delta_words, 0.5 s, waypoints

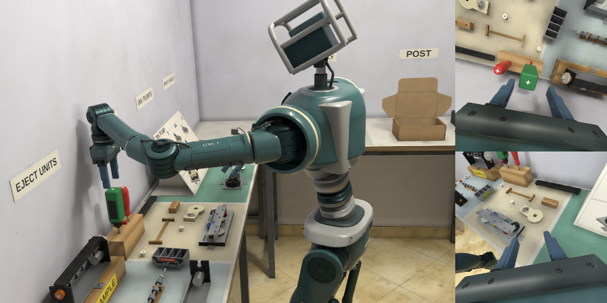R -33 647 1654, -63 64 -43, -56 0 83, 51. L -393 518 1312, 1 100 1, -13 2 -99, 65. Base. Camera 780, -2 32 95, 100 6 0

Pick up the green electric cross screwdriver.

L left 4 down 87 away 7 cw 1 close 7 B500500500
